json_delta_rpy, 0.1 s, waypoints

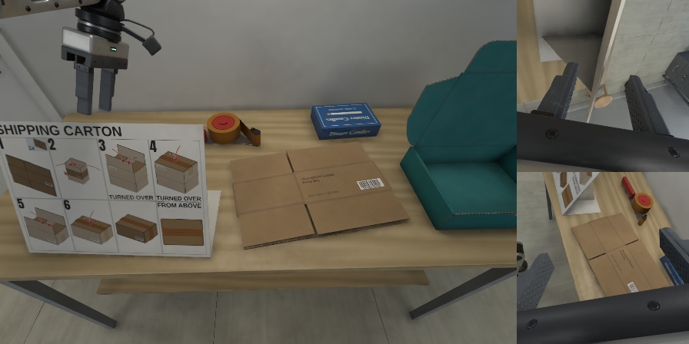R 298 -300 478, 38 74 -55, 90 -16 42, 110. L 522 305 293, -44 29 -85, -88 3 47, 50. Base. Head 0 49. Camera 118 0 563, 66 0 -75, 0 -100 0

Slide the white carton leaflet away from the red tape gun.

{"left": {"position": {"x": -5.9, "y": 2.9, "z": -10.1}, "rotation": {"roll": 0.3, "pitch": -0.7, "yaw": 0.0}, "grip": 0.36}, "head": {"pan": -0.3, "tilt": -0.6}}
